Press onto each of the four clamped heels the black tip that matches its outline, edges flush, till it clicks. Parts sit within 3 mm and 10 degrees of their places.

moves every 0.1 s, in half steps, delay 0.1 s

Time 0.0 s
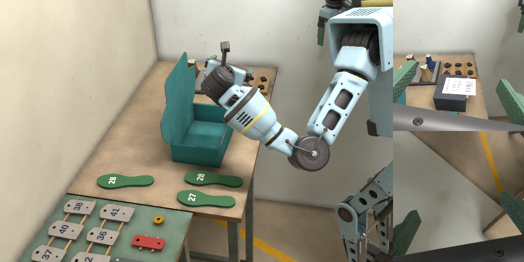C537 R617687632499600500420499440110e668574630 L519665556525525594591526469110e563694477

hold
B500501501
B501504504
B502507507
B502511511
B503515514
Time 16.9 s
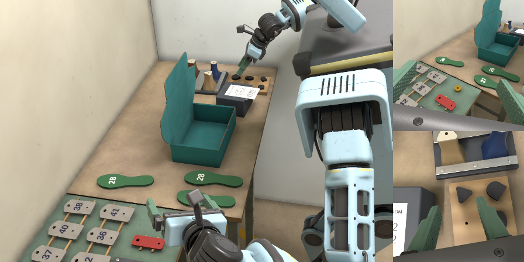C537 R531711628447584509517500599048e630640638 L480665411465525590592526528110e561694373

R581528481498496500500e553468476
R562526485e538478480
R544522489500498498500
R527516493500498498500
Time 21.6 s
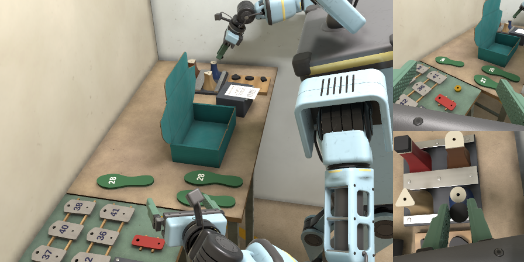C537 R509707656447585507514500599024e614650640 L480665411465525590592526528110e561694373

R467504506e466506500
R475506503
R488508503
R496508502
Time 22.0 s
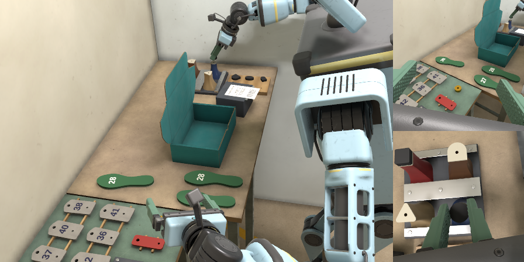C537 R502708657447585507514500599024e608651640 L480665411465525590592526528110e561694373

R500506500
R500508500
R500512500
R500518500
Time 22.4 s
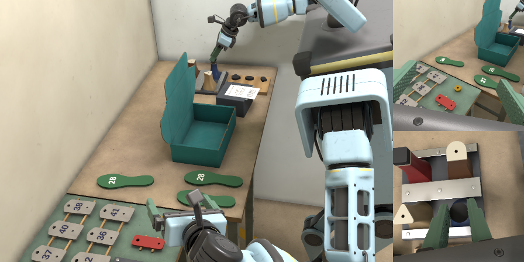C537 R502709657447585507514500599024e607652640 L480665411465525590592526528110e561694373

R500526500
R500534500
R500538498
R500540500498500496500
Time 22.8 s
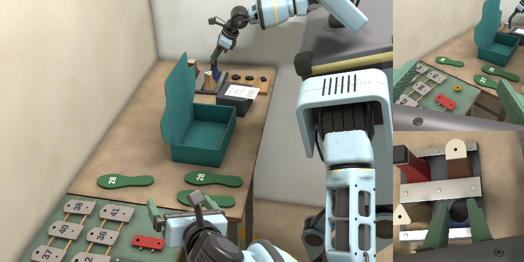C537 R502712657446584508514500599024e607653640 L480665410465525591592526528110e561694373

R502530498
R500518500
R500506500
R500498500
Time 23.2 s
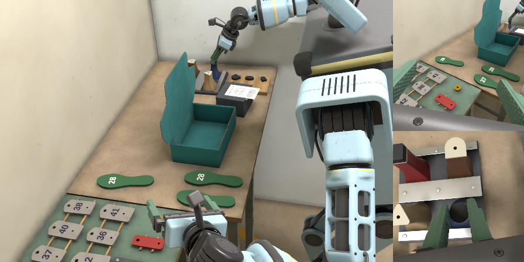C537 R502712657446584507514500599024e607653640 L480665410465525590592526528110e561694373

R500494500
hold
hold
R500492500
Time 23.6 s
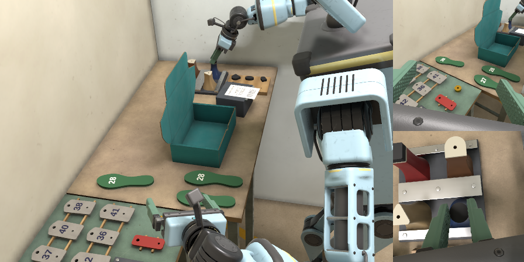C537 R502712657447585507514500599024e607653640 L480665411465525590592526528110e561694373

hold
R500492500500500500517
hold
R502496498
hold
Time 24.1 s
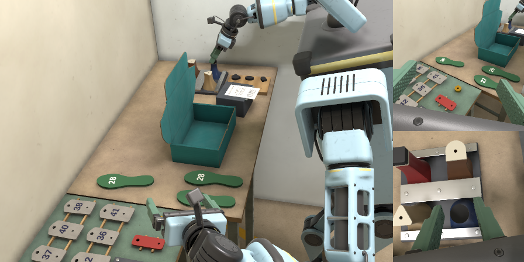C537 R502710657447585507514500599041e607653640 L480665411465525590592526528110e561694373

R502502500
R500488500
R502474496500500500505
R516476480500502500500
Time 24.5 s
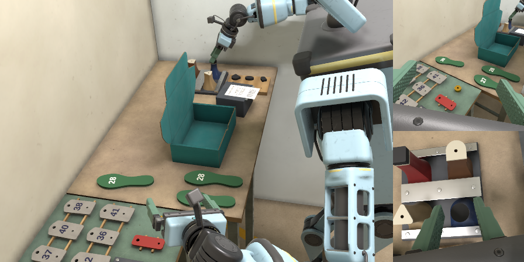C537 R502709657447585507514500599043e607653640 L480665411465525590592526528110e561694373

R532486463500504500505
R544498449
R551508439500502500500
R552520435
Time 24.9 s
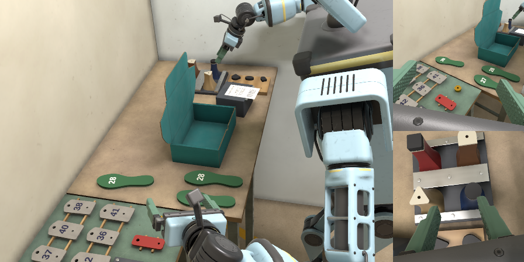C537 R510707648448585508516500599051e614649640 L480665411465525590592526528110e561694373

R549530439500502500500
R542534450
R533536461500500500503
R521532472
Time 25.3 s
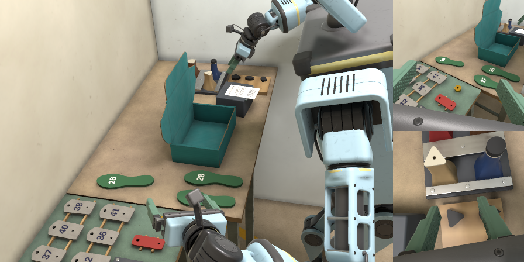C537 R520713636448585509517500599051e622646640 L480665411465525590592526528110e561694373

R514524483
R507516491498502500500
R502510496
R500504498500500500500
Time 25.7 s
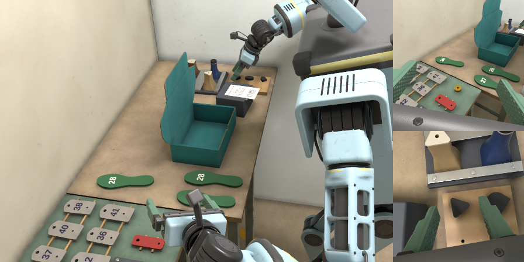C537 R523718633448585509518500598054e624646639 L480665411465525590592526528110e561694373

hold
hold
R492516503500500500495
R485532504500500500489
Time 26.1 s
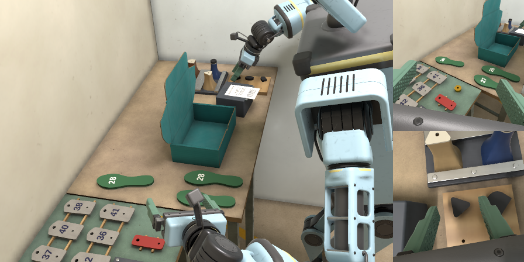C537 R523718633448585509518500598054e623646639 L480665411465525590592526528110e561694373

R488540503
R494538503
R498528502
R498514500
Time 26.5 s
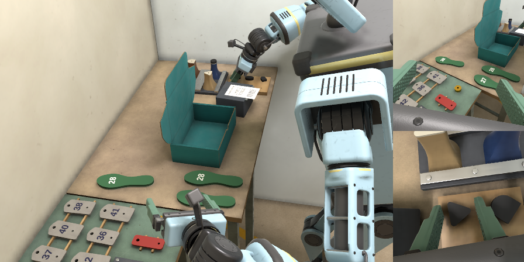C537 R520727633448585509518500598043e619650640 L480665411465525590592526528110e561694373

R500506498
hold
hold
R500500502500500500460
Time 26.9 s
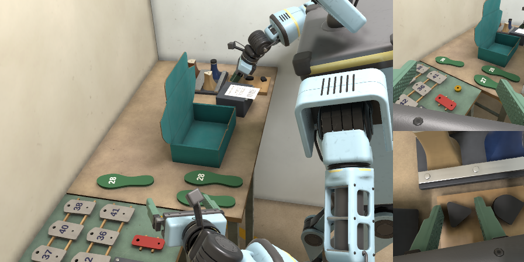C537 R520728633448585509518500598043e619651640 L480665411465525590592526528110e561694373

R500500502500500500460
R500500500500500500462
hold
hold
hold
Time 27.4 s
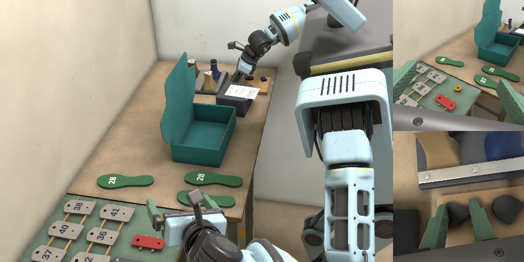C537 R520728633448585509518500598029e619651640 L480665411465525590592526528110e561694373

R500484500
R500466500500502500500
R496452502500510500500
R490444501500518500500
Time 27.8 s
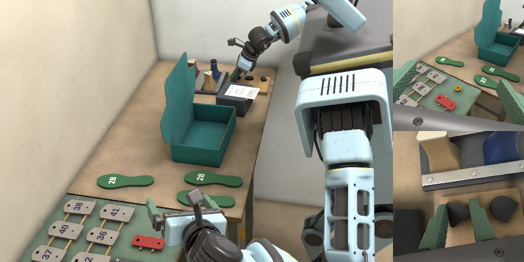C537 R520723633448585510519500598029e620649640 L480665411465525590592526528110e561694373

R482438498500526500500
R474438497500532500500
R466450494502532500500
R462464494502534500500e447516504
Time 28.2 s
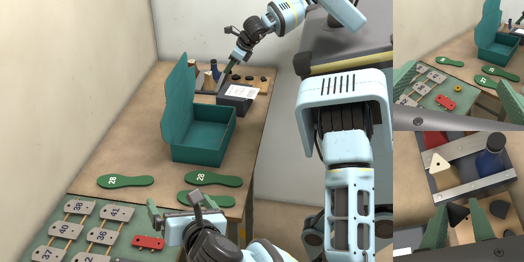C537 R516710633451585520539500592029e618649640 L480665411465525590592526528110e561694373

R461478492500534502500
R461488492500532502500
R466498494502530500500
R474504495502526500500
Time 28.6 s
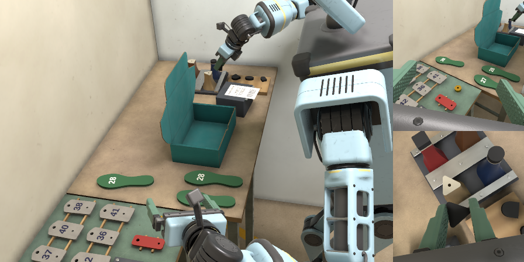C537 R508706631457585531560501580029e606653640 L480665411465525590592526528110e561694373

R482504496500518500500
R490504497500512500500
R496504500
R498504500500504500500
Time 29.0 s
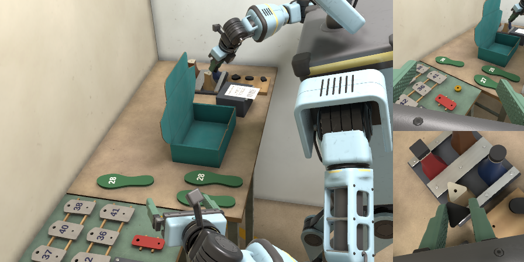C537 R504707630462585537570500572029e597657639 L480665411465525590592526528110e561694373

hold
hold
hold
R493500511
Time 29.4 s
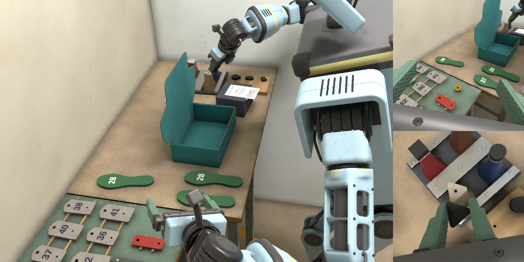C537 R504707630462585537571500571029e596657639 L480665411465525590592526528110e561694373

R482502520
R475504525
R475506527
R482506520
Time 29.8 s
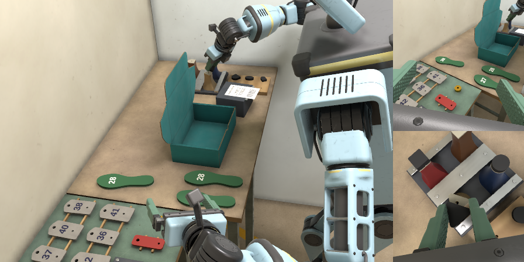C537 R500708635463585537571500571029e595658638 L480665411465525590592526528110e561694373

R489504511
R495504506
R500506502
R502510500
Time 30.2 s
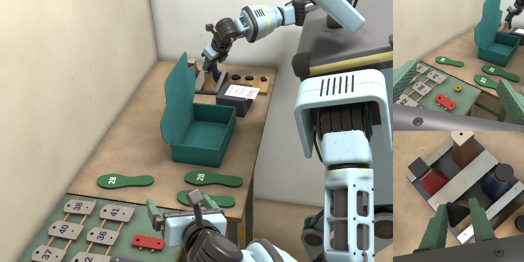C537 R498709637462585537571500571029e593659638 L480665411465525590592526528110e561694373

R500514500
R500520500
R500526500
R500532500
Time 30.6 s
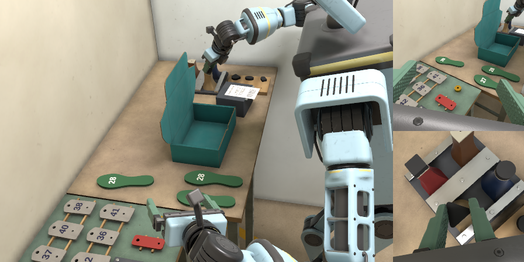C537 R498711637462584537571501571029e593659638 L480665411465525590592526528110e561694373

R500538500
R500538500
R502530500
R500518500
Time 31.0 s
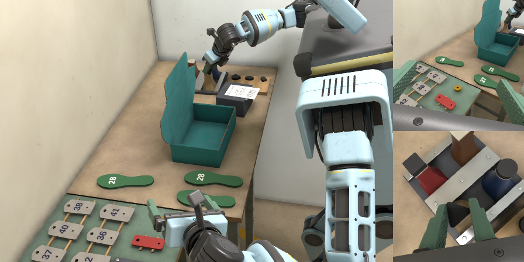C537 R498712637461584538571501570029e593660638 L480665410465525590592526528110e561694373

R500506500
R500498500
R500494500
hold
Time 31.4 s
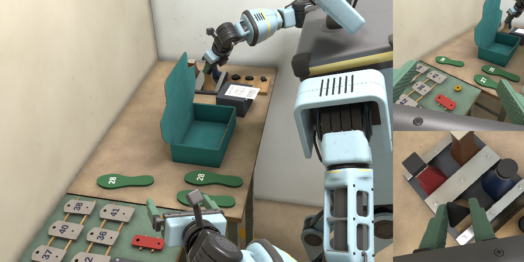C537 R498712637462585537571501571029e593660638 L480665411465525590592526528110e561694373

hold
hold
hold
R500494500500500500516
hold
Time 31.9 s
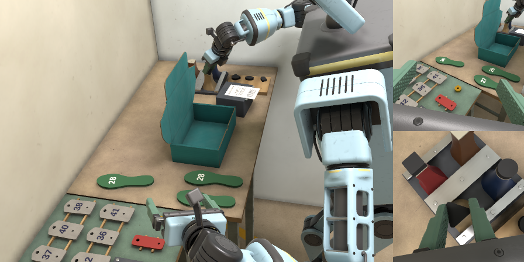C537 R498712637462585537571501571034e593660638 L480665411465525590592526528110e561694373

hold
hold
R502500500
R500486500
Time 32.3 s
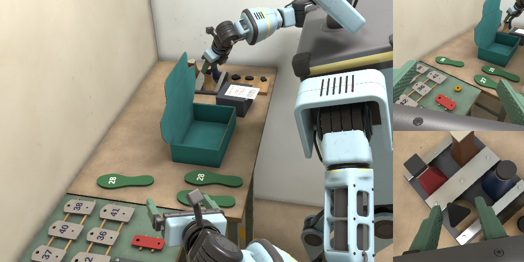C537 R498711637462585537571501571045e593660638 L480665411465525590592526528110e561694373

R504472500500500500504
R519466506502506500500
R541470513502512500506
R562484519502512502500e553472510
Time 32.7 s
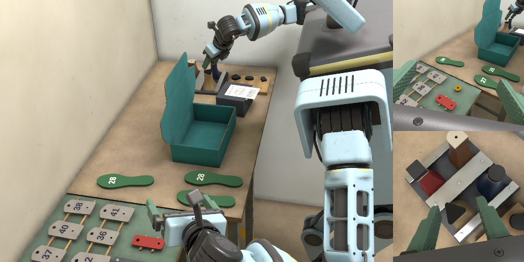C537 R501705638463584539573500569053e594658638 L480665411465525590592526528110e561694373

R578502525502512502500
R579522527502512500500
R574540522502510500500
R559546517502508500500
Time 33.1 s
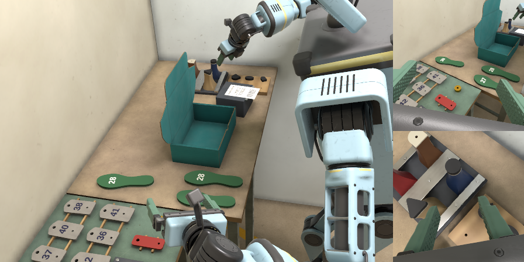C537 R517708643466584543579500562053e608653640 L480665411465525590592526528110e561694373

R543546513500506500500
R527538509500504500500
R517528506500504500500
R510518503
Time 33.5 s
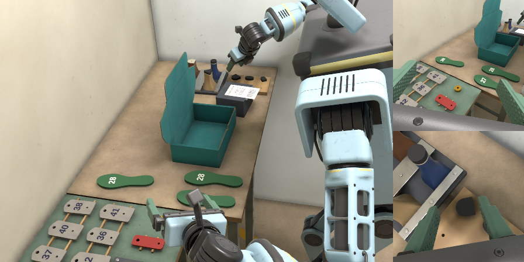C537 R525716646468583545581500558053e615651640 L480665411465525590592526528110e561694373

R504510500
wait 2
R500500500
hold
R500502502500500500497
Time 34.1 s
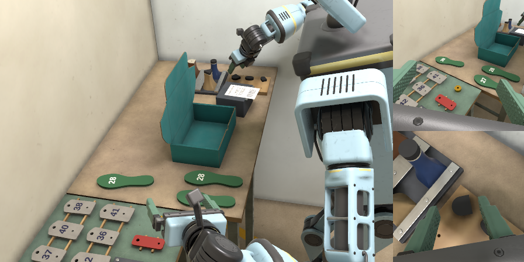C537 R526718646468583545582500557053e616651640 L480665411465525590592526528110e561694373

R495516509
R492532515500500500494
R492538513
R497536508
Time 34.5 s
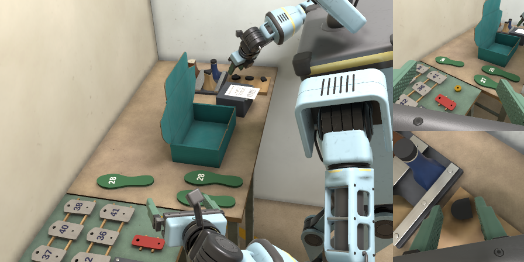C537 R525722648468583545582500557044e615653640 L480665411465525590592526528110e561694373

R498526502
R500516500
hold
hold
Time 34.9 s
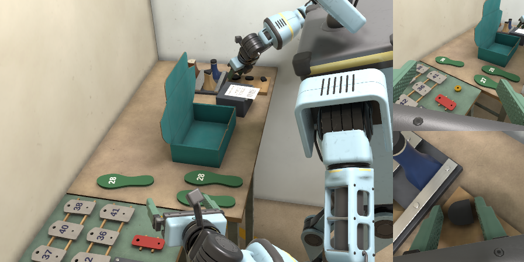C537 R524728649468583545582500557044e613655640 L480665411465525590592526528110e561694373

R500500500500500500460
R500500500500500500460
R500500500500500500464
hold
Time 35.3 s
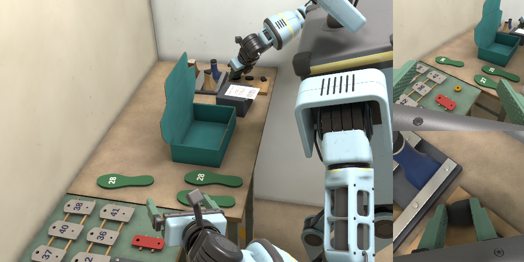C537 R525728649468583545582500557030e613655640 L480665411465525590592526528110e561694373

hold
hold
R500484500
R500468500500502500500
R496452502502510500500
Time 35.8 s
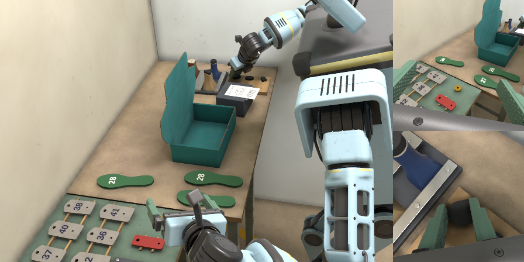C537 R525726649468583546582500557030e613655640 L480665411465525590592526528110e561694373

R488442503502518500500
R473432505500526500500
R461430510500532500500e444506500
R447438510500534500500e424510497
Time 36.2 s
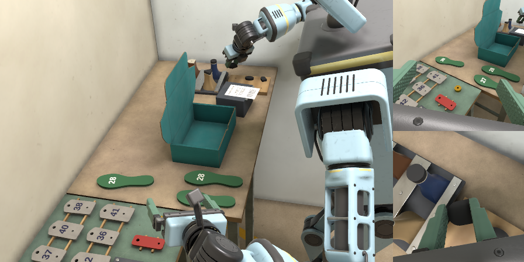C537 R519710650477583551591500541030e607654640 L480665411465525590592526528110e561694373

R436448511500534500500
R428462512502534500500
R422472513502534500500
R420488513502534500500
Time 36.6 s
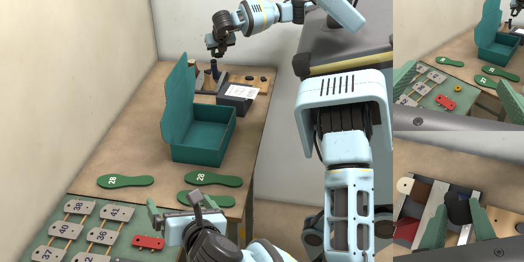C537 R506702652489583554598500520030e591657638 L480665411465525590592526528110e561694373

R420498513502534502500
R422508511502534502500
R426514512502532500500
R439518509502528500500
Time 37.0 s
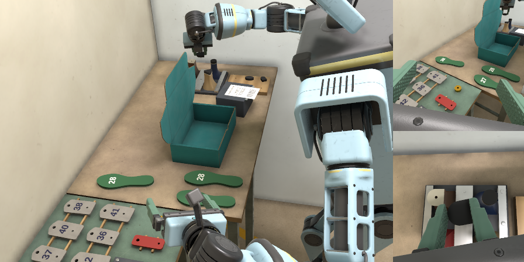C537 R489702655504583555600500493030e567660628 L480665411465525590592526528110e561694373

R451520507502524500500
R467518506502518502500
R479516506502512502500
R489512505502506500500
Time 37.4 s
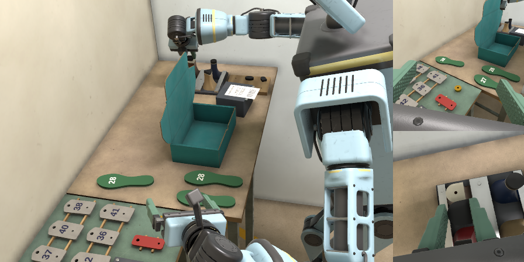C537 R479706656513583554597500476030e550659615 L480665411465525590592526528110e561694373

R494506501502502500500
R498502502500502500500
hold
hold
